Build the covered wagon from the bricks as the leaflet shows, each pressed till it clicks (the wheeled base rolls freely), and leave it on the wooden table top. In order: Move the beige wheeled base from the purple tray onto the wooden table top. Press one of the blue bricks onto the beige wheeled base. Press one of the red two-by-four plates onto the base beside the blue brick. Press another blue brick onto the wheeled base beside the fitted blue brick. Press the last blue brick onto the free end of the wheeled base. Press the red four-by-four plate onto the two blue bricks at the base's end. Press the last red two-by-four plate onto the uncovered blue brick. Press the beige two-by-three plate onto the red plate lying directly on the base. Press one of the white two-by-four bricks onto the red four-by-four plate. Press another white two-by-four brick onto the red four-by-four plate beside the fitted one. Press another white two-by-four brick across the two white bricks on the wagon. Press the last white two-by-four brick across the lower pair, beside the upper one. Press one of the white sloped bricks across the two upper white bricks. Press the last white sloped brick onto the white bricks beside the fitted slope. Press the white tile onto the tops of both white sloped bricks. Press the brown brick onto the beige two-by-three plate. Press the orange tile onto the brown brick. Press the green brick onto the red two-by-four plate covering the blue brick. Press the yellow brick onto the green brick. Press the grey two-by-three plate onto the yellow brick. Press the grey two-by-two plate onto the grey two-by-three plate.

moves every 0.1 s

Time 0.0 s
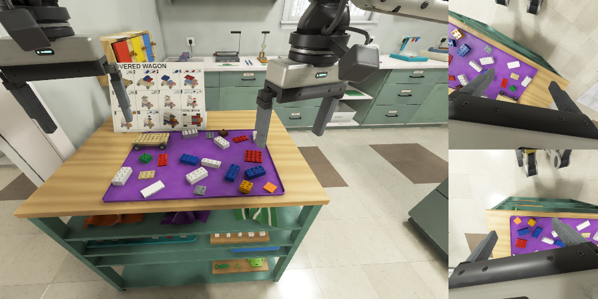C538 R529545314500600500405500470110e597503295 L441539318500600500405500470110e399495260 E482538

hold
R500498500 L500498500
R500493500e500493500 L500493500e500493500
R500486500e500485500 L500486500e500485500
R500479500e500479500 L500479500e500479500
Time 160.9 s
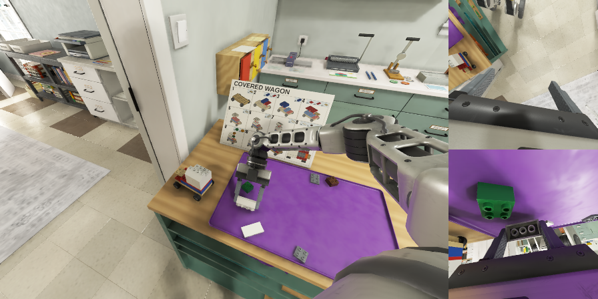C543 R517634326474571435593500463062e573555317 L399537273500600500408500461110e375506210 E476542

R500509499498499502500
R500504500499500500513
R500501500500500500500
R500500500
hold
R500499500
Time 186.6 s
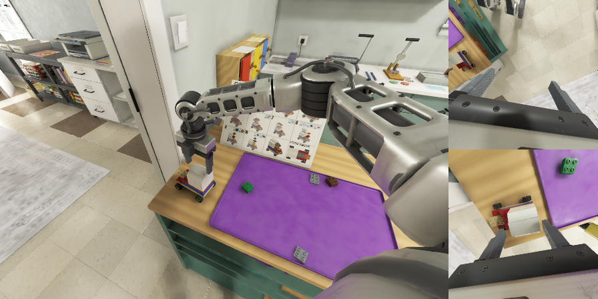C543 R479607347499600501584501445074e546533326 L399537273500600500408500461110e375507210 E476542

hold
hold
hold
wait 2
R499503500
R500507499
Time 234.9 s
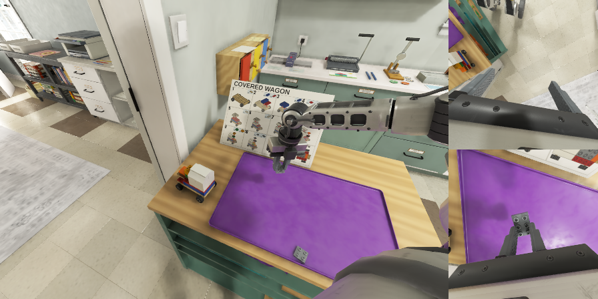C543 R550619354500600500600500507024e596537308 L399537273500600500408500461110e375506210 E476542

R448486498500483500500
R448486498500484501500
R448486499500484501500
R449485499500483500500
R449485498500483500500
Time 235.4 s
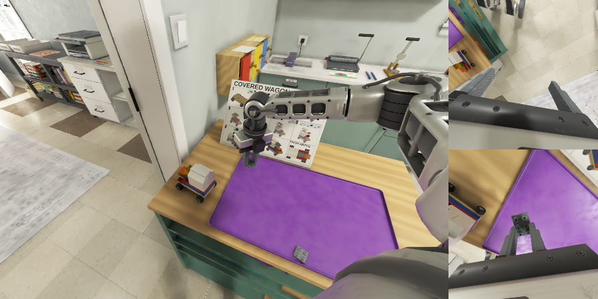C543 R519610354500600500592500540024e579536319 L399537273500600500408500461110e375506210 E476542

R448486498500483500500
R448486499500484501500
R448485499500484500500e457492510
R449486498500483500500
R448487498501483500500
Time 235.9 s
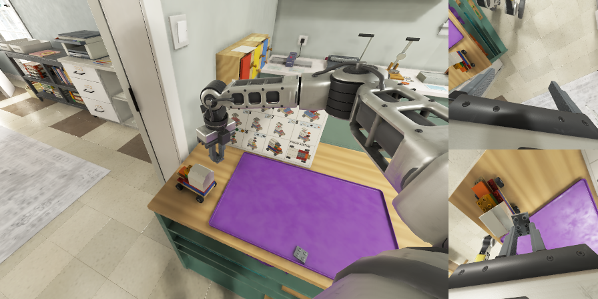C543 R491602353500600500575500567024e556534326 L399537273500600500408500461110e375506210 E476542

R448490498501484501500
R453497499500485501500
R461509499500487500500
R474519499500491500500
R488523500
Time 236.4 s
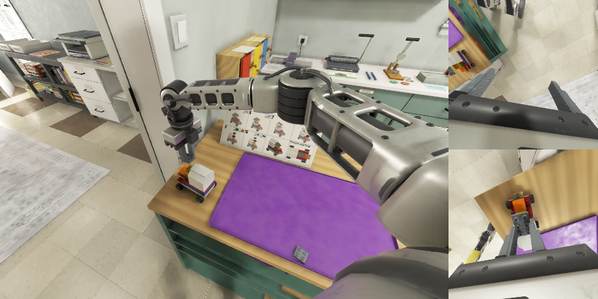C543 R469604353500600500556500583024e534537325 L399537273500600500408500461110e375506210 E476542

R498521501
R500514500
R500508500
hold
hold
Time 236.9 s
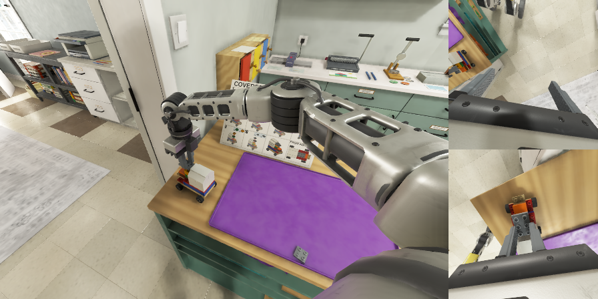C543 R468611353500600500555500583024e533540324 L399537273500600500408500461110e375506210 E476542

hold
R502501498501500500500
R504503496
R504504497
R503504498
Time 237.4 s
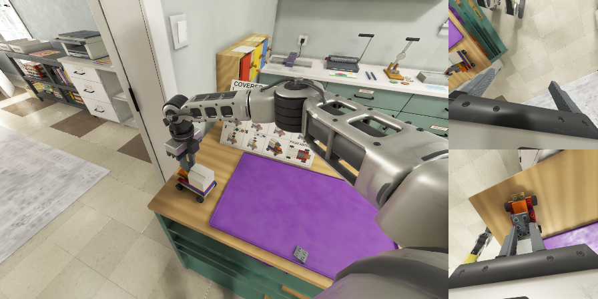C543 R469612352500600501555500583024e534540325 L399537273500600500408500461110e375506210 E476542

R501504499
R501504500
R500506500
R501508499
R502511498499500500500
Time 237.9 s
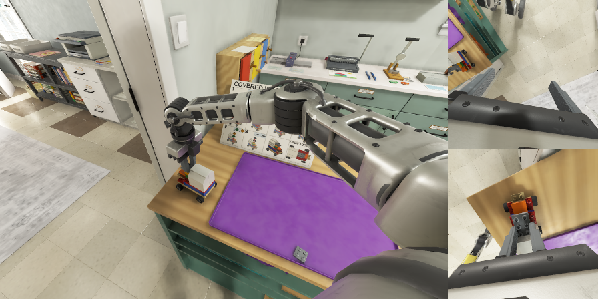C543 R470614352499600501555499583024e534541325 L399537273500600500408500461110e375506210 E476542

R502512498498500499500
R501512498
hold
hold
hold
hold
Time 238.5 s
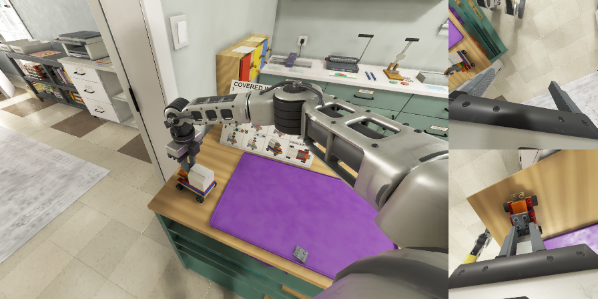C543 R469614352499600501555500583024e534542325 L399537273500600500408500461110e375506210 E476542

R501506498499500500500
R500501499500500500511
R499500500
hold
R500499500
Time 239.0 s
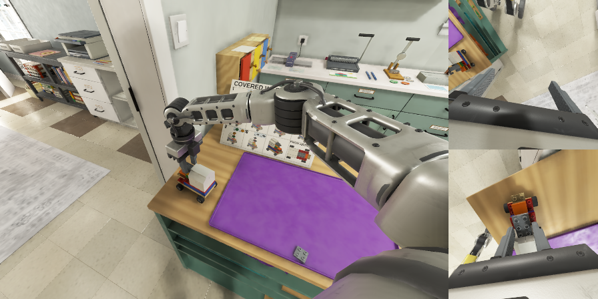C543 R470614352500600501555500583035e535541324 L399537273500600500408500461110e375506210 E476542

R500497500
R500485500
R502472499500499500494
R511465493500496500500
R521468486500492500500
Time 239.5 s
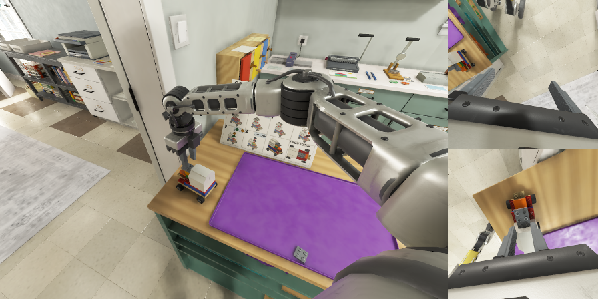C543 R471604351499600501553500585029e539536326 L399537273500600500408500461110e375506210 E476542

R531484480500486500500
R538501475500482500500
R541512473499481499500
R540515473499481499500
R539516473500480499500
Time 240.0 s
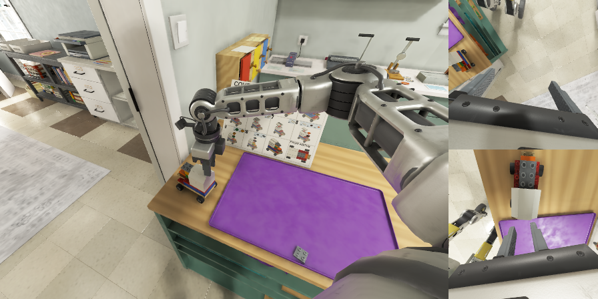C543 R490603337499600501525499597029e560534325 L399537273500600500408500461110e375506210 E476542

R539515473500480500500e539501491
R539514473499481500500e538501489
R540515472499481499500e537503487
R539516472499481499500e534503486
R539514473500481500500
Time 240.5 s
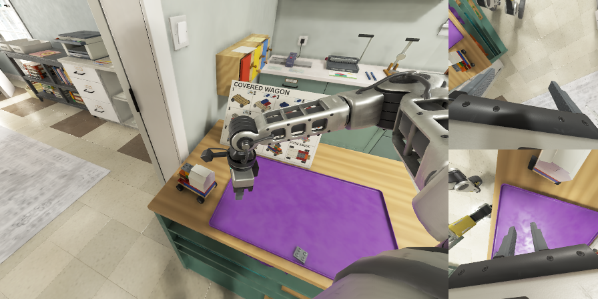C543 R511611322500600500489500599029e580536319 L399537273500600500408500461110e375506210 E476542

R539513473500481500500
R539514472500481499500
R538514472500481499500
R538514472499481499500
R539514472499481500500
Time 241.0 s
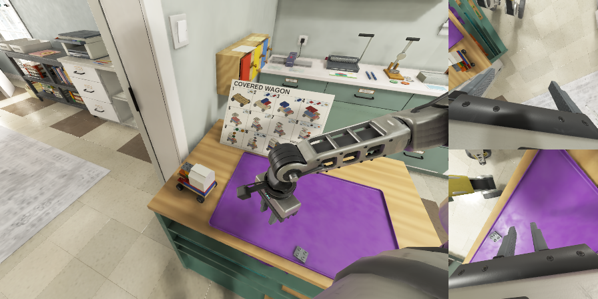C543 R531618307500600500455500589029e599537306 L399536273500600500408500461110e375506210 E476542

R539514471500481500500
R537515471500481500500
R535516472500481499500
R528516477500483499500
R520515484500487500500
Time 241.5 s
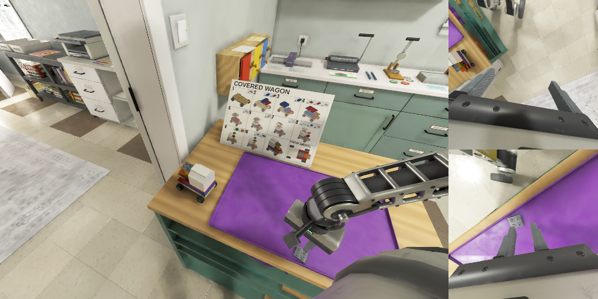C543 R549625293500600500429500571029e613536287 L399536273500600500408500461110e375506210 E476542

R510510492499493500500
hold
hold
hold
hold
hold
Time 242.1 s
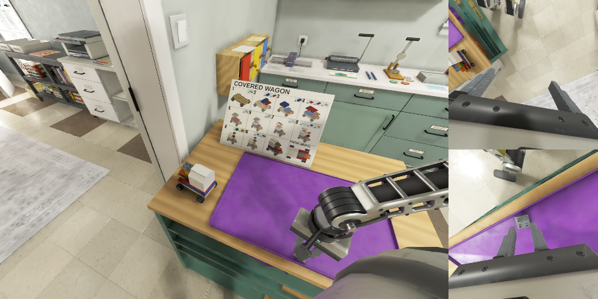C543 R552629290500600500423500564029e614536286 L399536273500600500408500461110e375506210 E476542

R500505499
R500511498
R500516499
R500518500
R500513500
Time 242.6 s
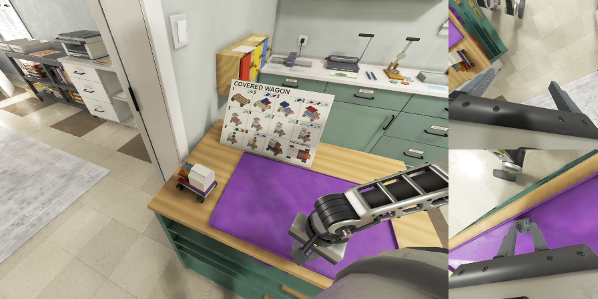C543 R552635290500600500423500564029e611538290 L399536273500600500408500461110e375506210 E476542

R500506500
R500501500
hold
R500500500500500500471
hold
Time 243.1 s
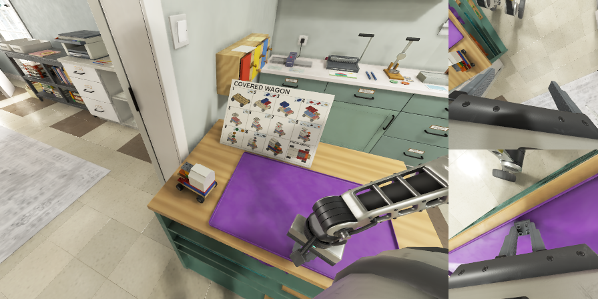C543 R552636290500600500423500564024e611539291 L399537273500600500408500461110e375506210 E476542

hold
hold
R499498501
R495489505500503500500
R489478511500507500500
R480474520500513500500
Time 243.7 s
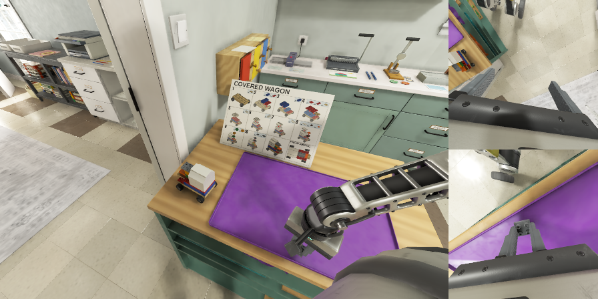C543 R549630293500600500428500569024e611538290 L399536273500600500408500461110e375506210 E476542

R472475527500517500500
R466478531500518500500
R464481532500519500500
R463482531501519500500
R462483530501519500500
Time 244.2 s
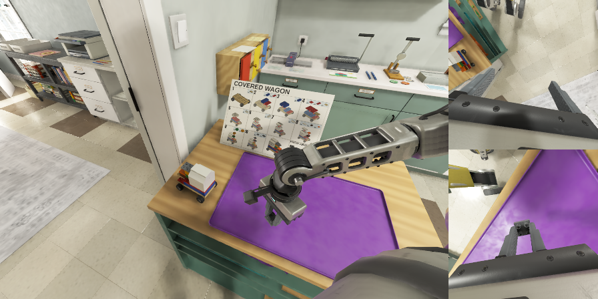C543 R531619309500600500456500590024e600539304 L399536273500600500408500461110e375506210 E476542

R461483529500519500500
R461482529500519500500
R461482528500519500500
R461481528501518501500
R461481527501518501500
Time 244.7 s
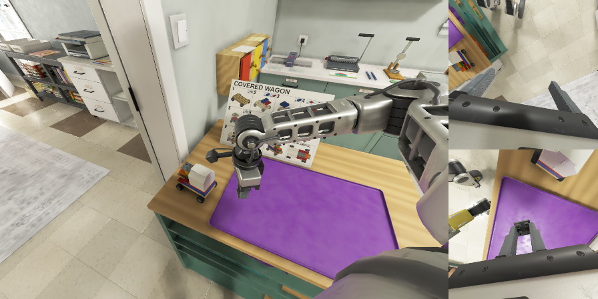C543 R512610324500600500486500599024e582538317 L399536273500600500408500461110e375506210 E476542

R461481526500519500500
R461480526500519500500
R461480526500519500500
R461479525501519500500
R461479525501519500500
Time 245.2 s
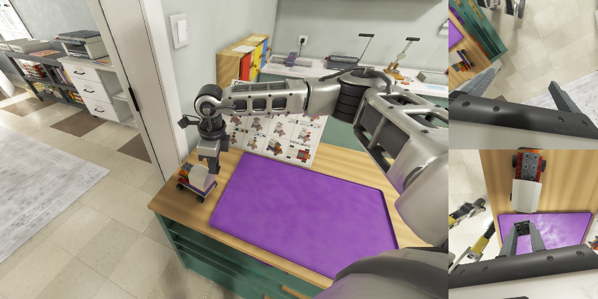C543 R490598339500600500525500597024e562536325 L399536273500600500408500461110e375506210 E476542

R460478525501518500500
R461480524500518501500
R461489524500518501500
R463501523501516500500
R475520515501510500500
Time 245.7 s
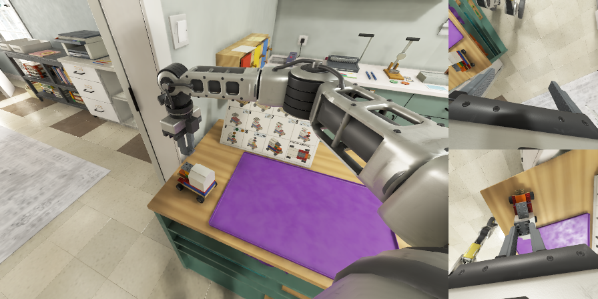C543 R469593352500600500554500584024e538534326 L399537273500600500408500461110e375506210 E476542

R490534507
R499536502
R501529501
R500520500
R500512500
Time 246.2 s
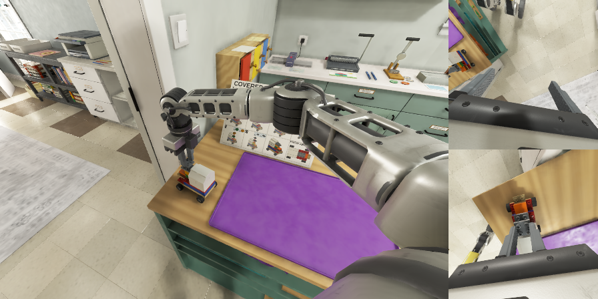C543 R468608353500600500555500584024e534541324 L399537273500600500408500461110e375506210 E476542

R500505500
hold
hold
hold
R503502498
R506503496
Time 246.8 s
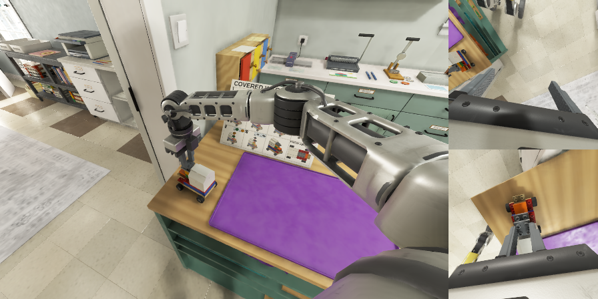C543 R469609352500600500555500584024e534542324 L399537273500600500408500461110e375506210 E476542

R505504497
R503504499
R501504499
R500504499
R500506499
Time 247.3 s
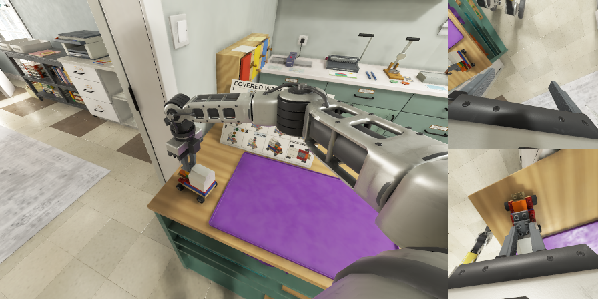C543 R470611351500600500555500584024e536543324 L399537273500600500408500461110e375506210 E476542

R501508499
R502511498
R502512498499500499500
R501513498
hold
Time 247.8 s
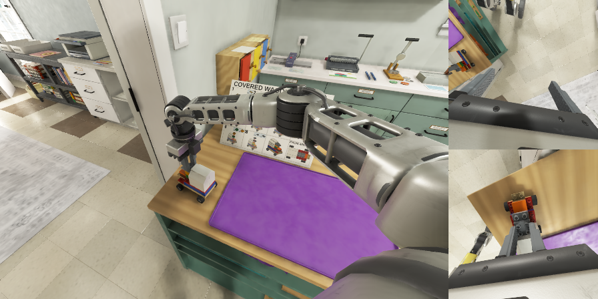C543 R470612352500600501555500584024e536544325 L399537273500600500408500461110e375506210 E476542

hold
R502513498
hold
R502512498
R501507499
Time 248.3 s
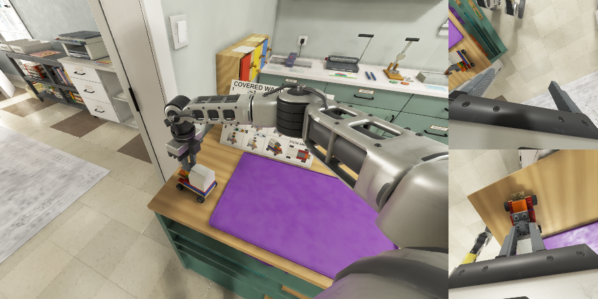C543 R470612352500600501555500584024e536544325 L399537273500600500408500461110e375506210 E476542

R500502500500500500511
R500500500
hold
hold
R499497500
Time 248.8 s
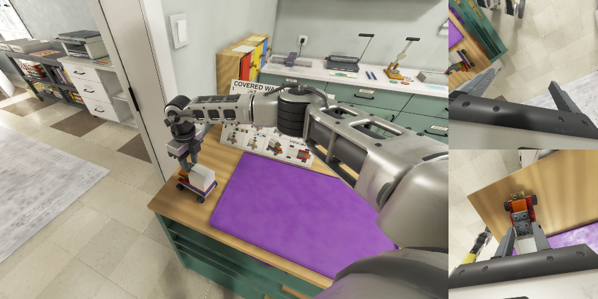C543 R470612351500600501555500584035e536544324 L399536273500600500408500461110e375506210 E476542

R499485501
R501470499
R507458491
R513456483500500500535
R517466480
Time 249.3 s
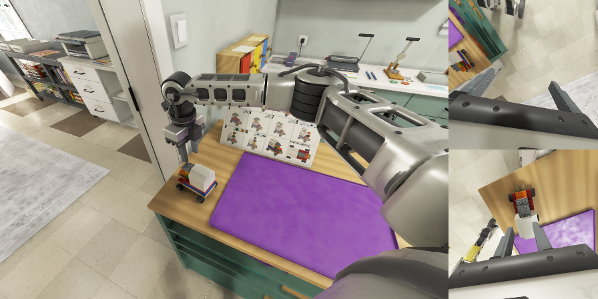C543 R474594347499600501555500584053e542536326 L399536273500600500408500461110e375506210 E476542

R516480481
R510492489
R503498496
hold
hold
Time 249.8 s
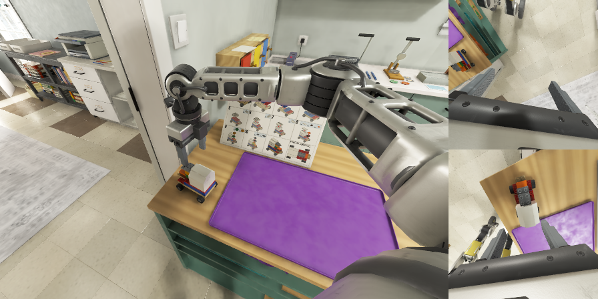C543 R477590343499600501555500584070e548533326 L399536273500600500408500461110e375506210 E476542

hold
hold
hold
hold
hold
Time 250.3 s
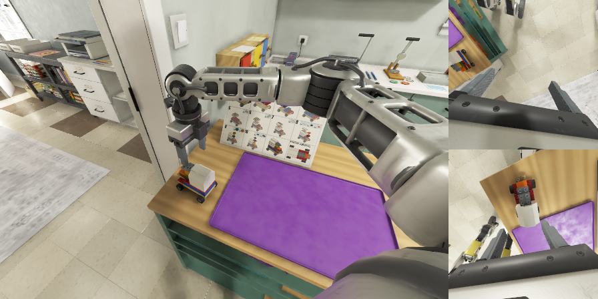C543 R477591343500600501555500584070e548533326 L399536273500600500408500461110e375506210 E476542

hold
hold
hold
hold
hold
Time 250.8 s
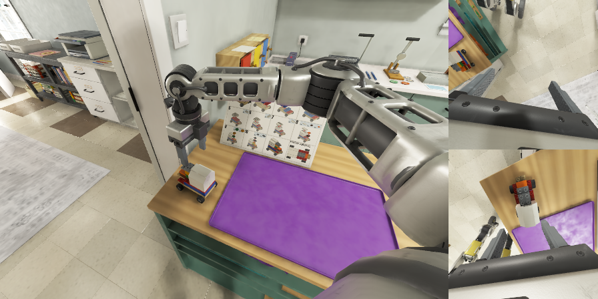C543 R477591343500600501555500584070e548533326 L399536273500600500408500461110e375506210 E476542

done
